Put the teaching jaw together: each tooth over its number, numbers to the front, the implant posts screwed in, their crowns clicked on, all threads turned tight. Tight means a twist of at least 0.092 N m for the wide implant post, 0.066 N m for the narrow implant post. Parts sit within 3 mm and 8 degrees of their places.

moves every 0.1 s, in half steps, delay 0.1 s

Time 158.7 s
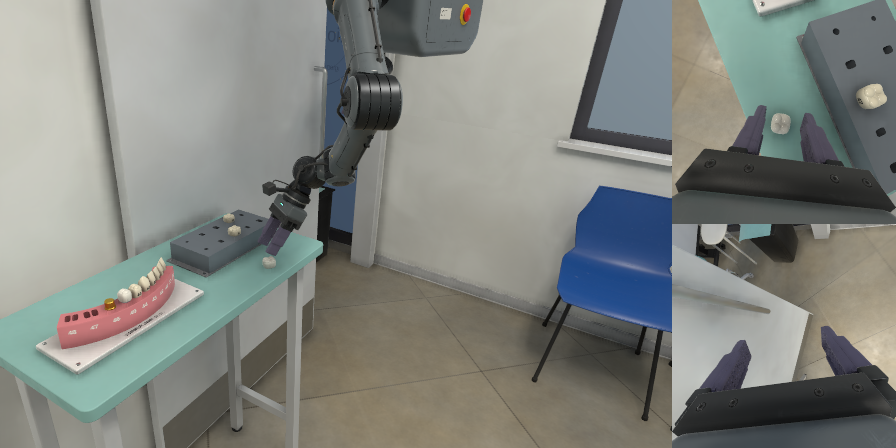C525 R525592680474584548593535490094e561497708 L465642513454585475453500588047e519540470

L501504498
hold
hold
L500510500500502500500
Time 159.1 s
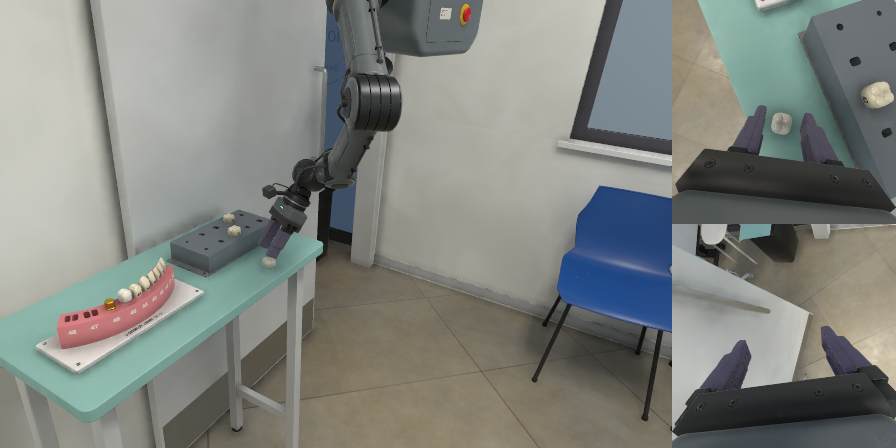C525 R525593680474584548593535490094e561497708 L465642513454585475453500588047e520540470

L500522500
L499528502
L499530502
L500524500
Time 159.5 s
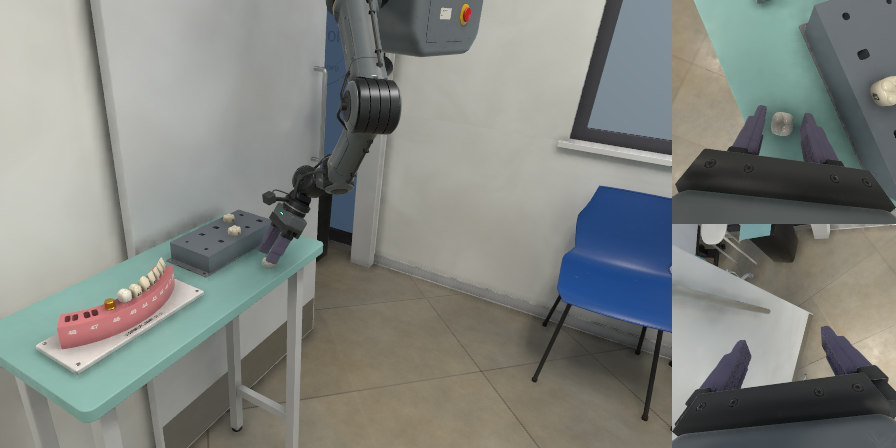C525 R525592680474584548593535490094e561497708 L465648513454585475454500589047e519542472

L500516500
L500508500
L500504500
hold
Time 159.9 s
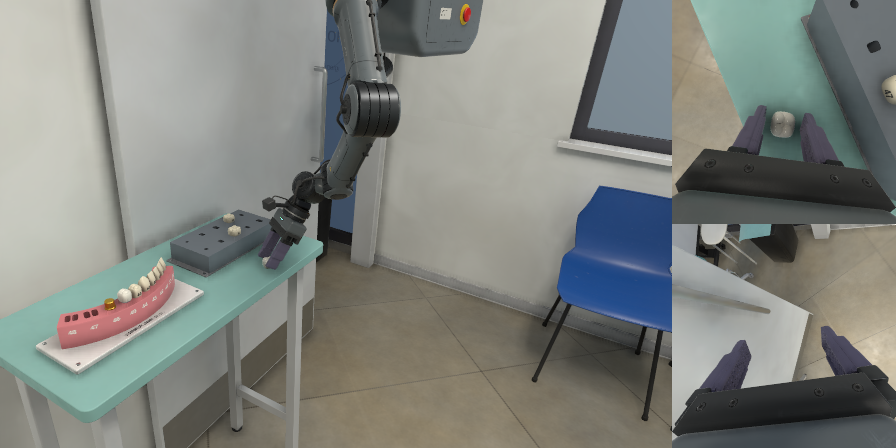C525 R525592680474584548593535490094e561497708 L465650513454585476454500589047e520543473

hold
L500500500500500500460
L500500500500500500460
L500500500500500500460
hold
L500500500500500500460
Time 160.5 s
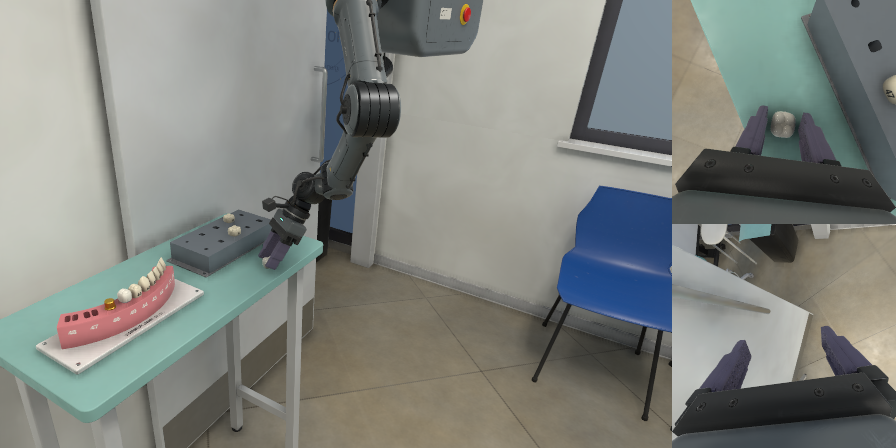C525 R525592680474584548593535490094e561497708 L465651513454585476454500589036e520543473

L500500500500500500470
L500496500
L500480500
L500460500
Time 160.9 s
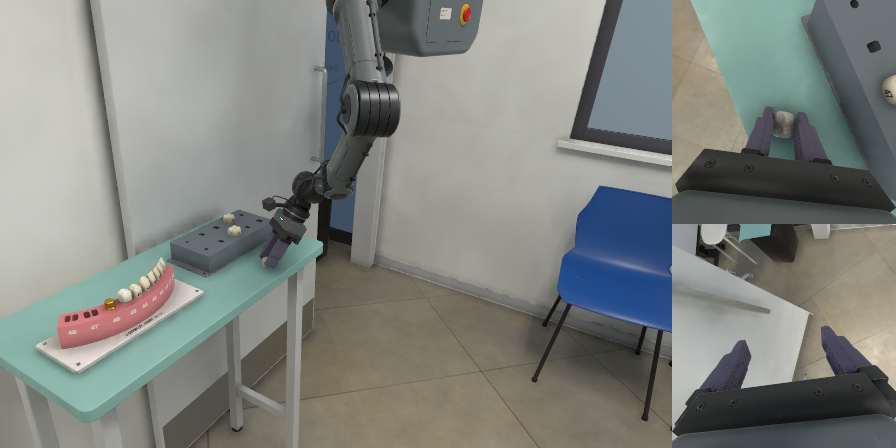C525 R525592680474584548593535490094e561497708 L465650513454585476454500589030e520543473

L498436499
L497418497500498500500
L486412483500492500500e496456465
L470418464501486498500e493446462
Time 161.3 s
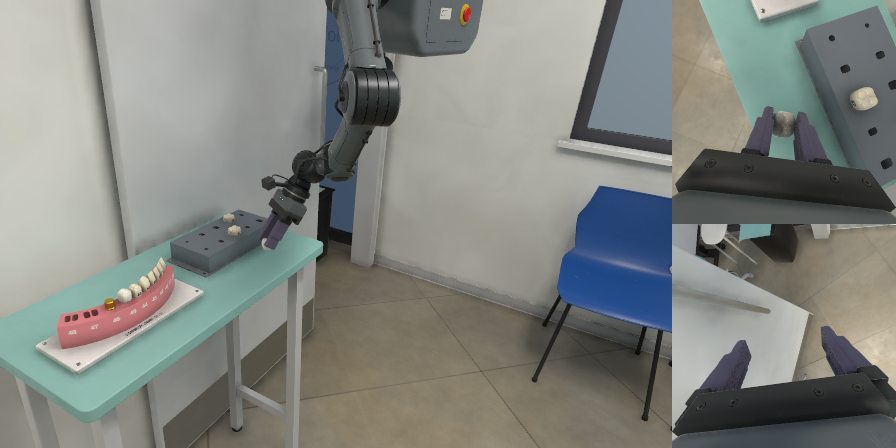C525 R525593680474584548593535490094e561497708 L464632511455586475451500587030e518534465

L450442445501484498500e494438460
L435468431500484500500e517448472
L431486425500484500500e545474494
L432494423501484498500
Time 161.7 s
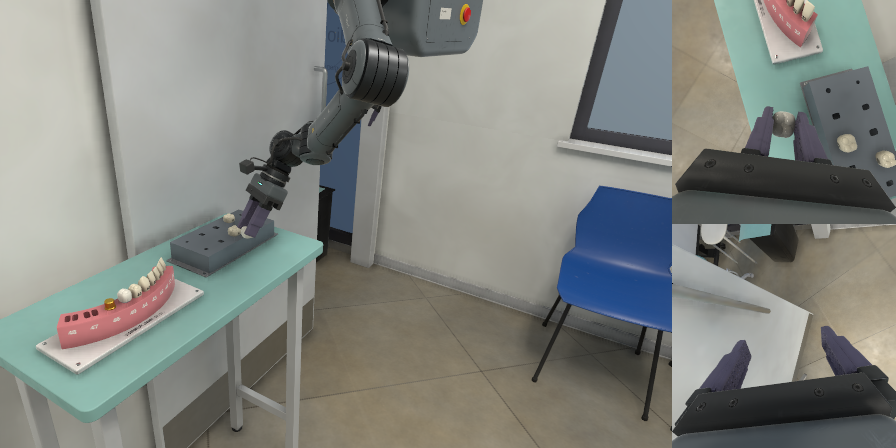C525 R525592680474584548593535490094e561497708 L453624500458586470442500582030e519525460

L431498420501484498500
L431500420500484500500
L432500421500486500500
L432500423500486500500
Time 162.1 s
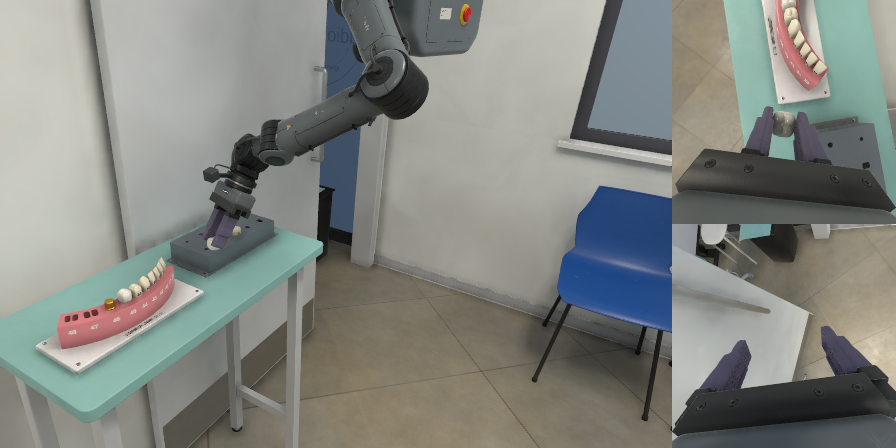C525 R525592680474584548593535490094e561497708 L437624482463586466433500574030e528530465

L430500422500484500500
L430498422500484500500
L430498422500484500500e447538520
L430498422500484500500e438532516
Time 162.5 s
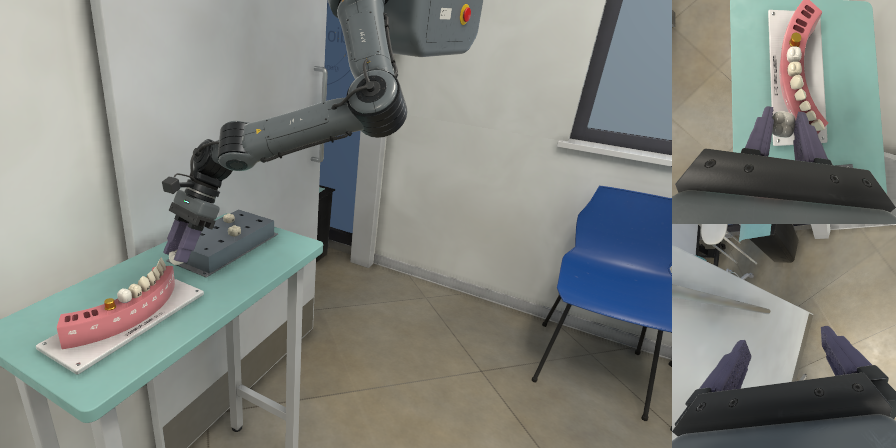C525 R525592680474584548593535490094e561497708 L420624462468586461423500564030e519542472

L429500424497484501500e428520509
L429498424497484501500
L435500429497486501500
L445506438497488501500
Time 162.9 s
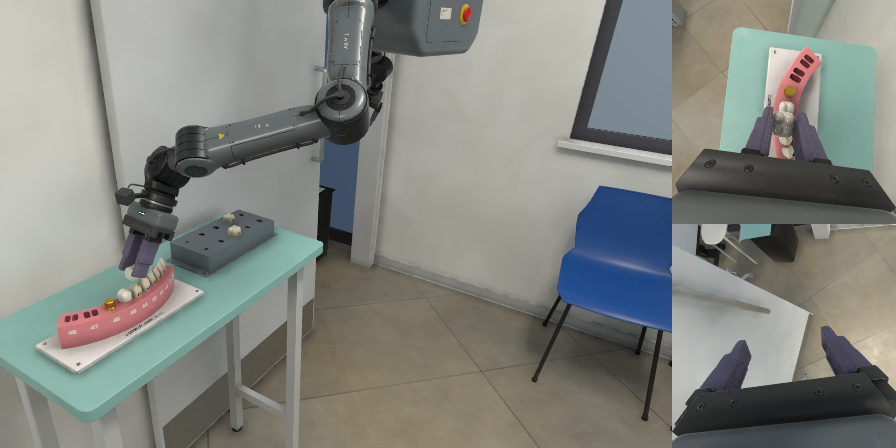C525 R525592680474584548593535490094e561497708 L405624446472586457416500554030e502545473

L461516456497490501500
L477520474499494502500
L492514490
hold
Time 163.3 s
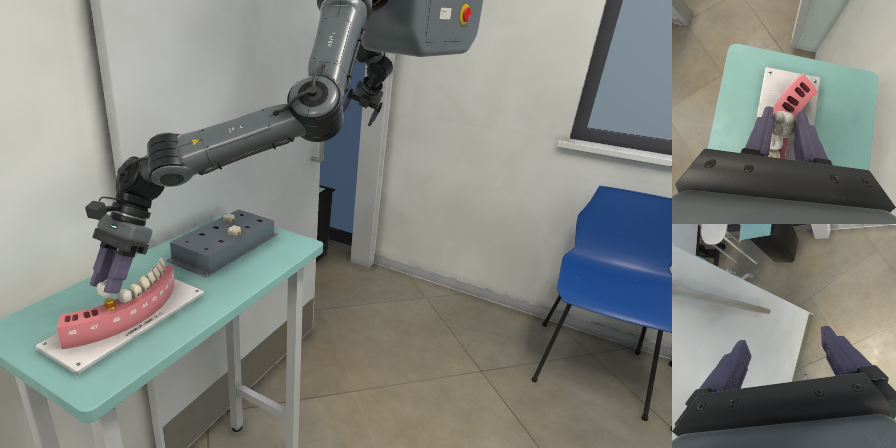C525 R525592680474584548593535490094e561497708 L399627439474586455413500550030e494545474

hold
hold
hold
L500510500
L500520500
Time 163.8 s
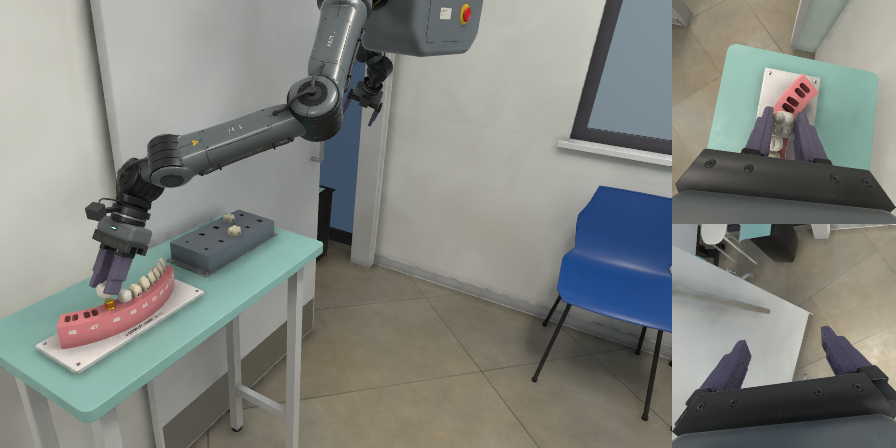C525 R525592680474584548593535490094e561497708 L399627439474585455414500550030e494544474

L500520500
L500518500
L500518500
L500516500
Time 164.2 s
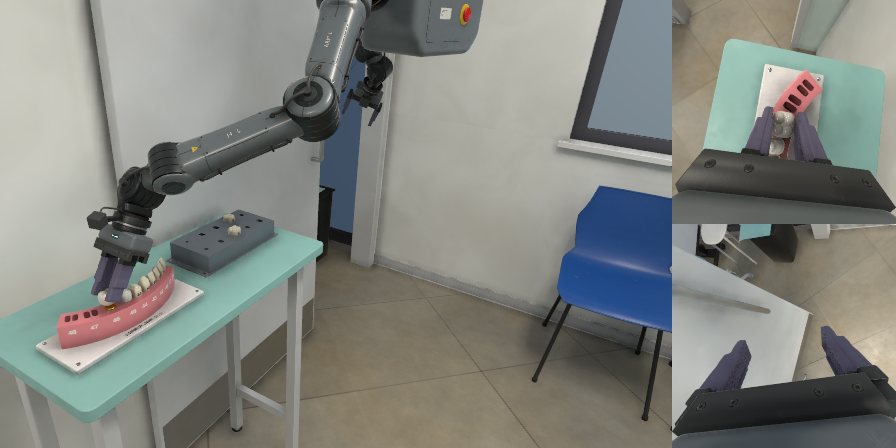C525 R525592680474584548593535490094e561497708 L399632439474585455414500550030e492545474

L500510500
hold
hold
hold
L500504500
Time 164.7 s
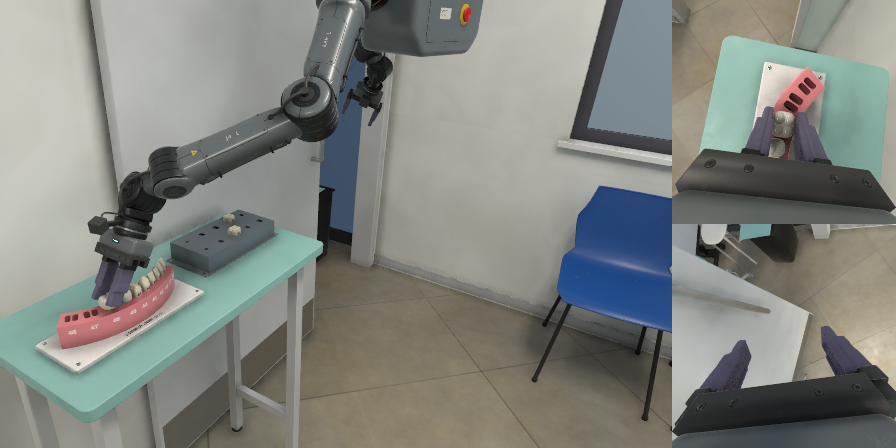C525 R525592680474584548593535490094e561497708 L399634439474585455414500550030e491545475

L500510500
L500512500
L500514500
L500514500500500500500
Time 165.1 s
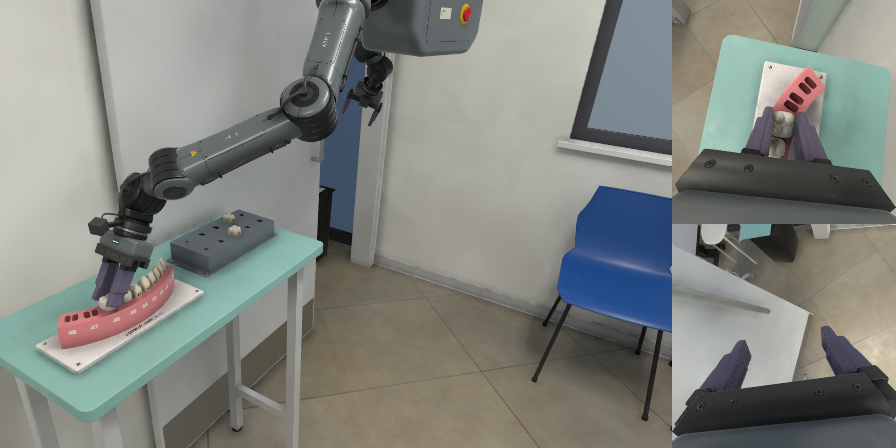C525 R525593680474584548593535490094e561497708 L399634439474585455414500550030e491545475

L500512500
L500508500
L500502500
L500498500
L500494500
L500492500
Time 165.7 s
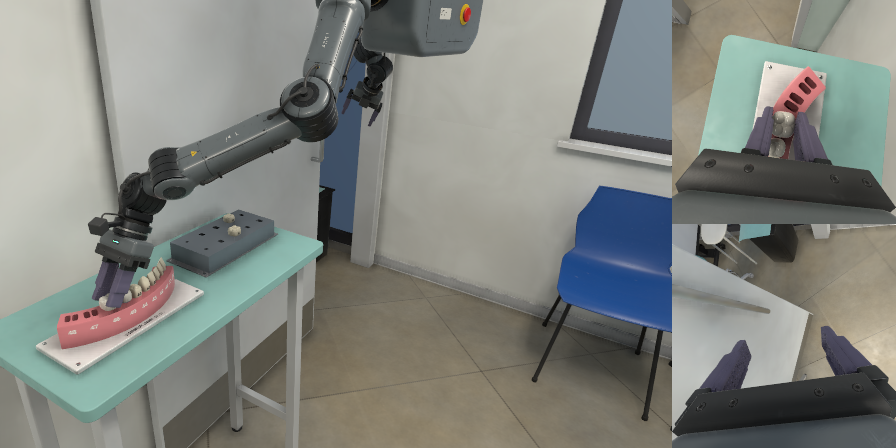C525 R525593680474584548593535490094e561497708 L399634439474585455414500550030e491545475

hold
hold
L500496500
L500498500500500500510
L500500500500500500509
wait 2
